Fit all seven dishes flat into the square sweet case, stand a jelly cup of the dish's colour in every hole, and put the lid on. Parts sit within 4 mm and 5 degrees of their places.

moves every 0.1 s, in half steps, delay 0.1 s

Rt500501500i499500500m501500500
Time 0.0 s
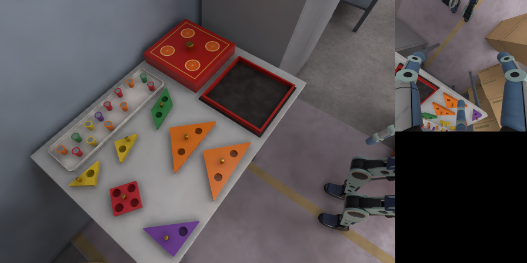C562 R622624313501600500460500408142t500418647i571541647m429541647e687505321

Rt500512500i490494500m510494500
R500502500
R500504500t500510499i491495499m509495499
Rt500507499i491495499m509495499
Rt500506500i490495500m510495500
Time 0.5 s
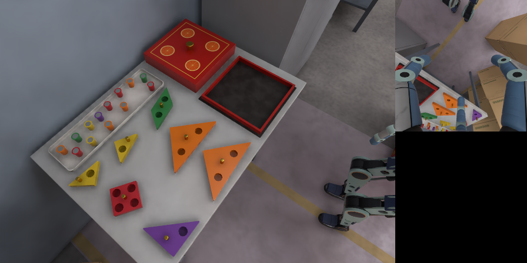C562 R622625313501600500460500408123t500430647i560535647m440535647e687505321

Rt500505500i490494500m510494500
Rt500506500i489494500m511494500
Rt500507500i490494500m510494500
Rt500508500i490494500m510494500
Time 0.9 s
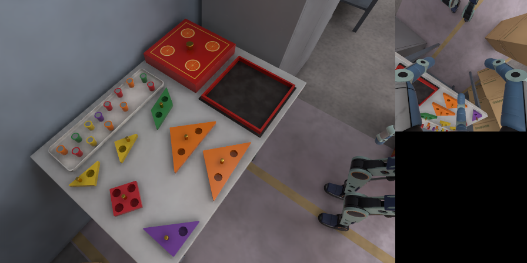C562 R622625313501600500460500408100t500438646i548528647m452528647e687505321

Rt500509500i490494500m510494500 B501501500
Rt500509500i490494500m510494500 B503503499
Rt500509500i490494500m510494500 B508507497
Rt500511500i490494500m510494500 B512511495
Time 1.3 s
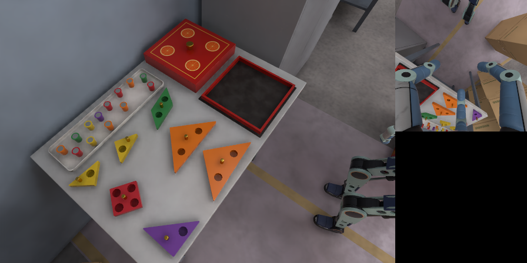C562 R622625313501600500460500409074t500449646i536521647m464521647e686505321

Rt500512500i490494500m510494500 B517515493
Rt500512500i489494500m511494500 B521519492
Rt500512500i489494500m511494500 B525522490
Rt500512500i495497500m505497500 B528525489
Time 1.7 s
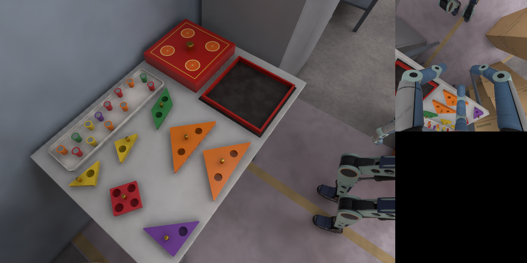C562 R613625312501600500458500409047t500463647i524514647m476514647e677505318

Rt500512500i495497500m505497500 B531528488
Rt500509500i499499500m501499500 B533531487
Rt500506497i489493495m511493495 B536533485
Rt500503500i498499500m501499500 B538534484
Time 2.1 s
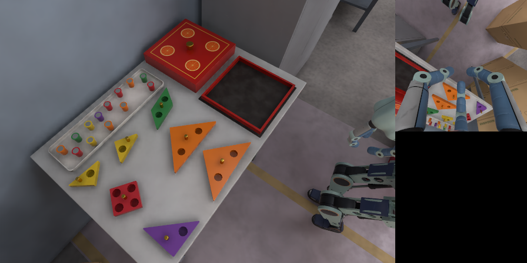C562 R596625310501600500455500411026t500477647i518510647m482510647e660505314

Rt500506498i492495496m508495496 B541536484
Rt500514494i485492491m515492491 B541537484
Rt500499500i501500500m500501500 B541537484
Rt500496503i508505504m492505504 B542537483
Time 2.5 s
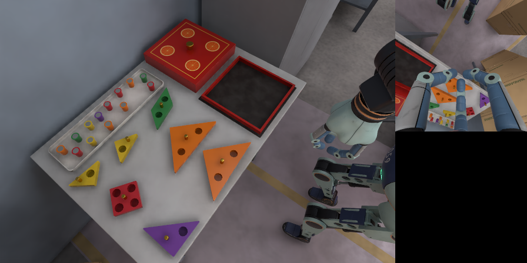C562 R573625308501600500450500413005t500486644i508504642m492504642e638505309

B542537483
Rt500498502 B542537484
B540536485
B538535485
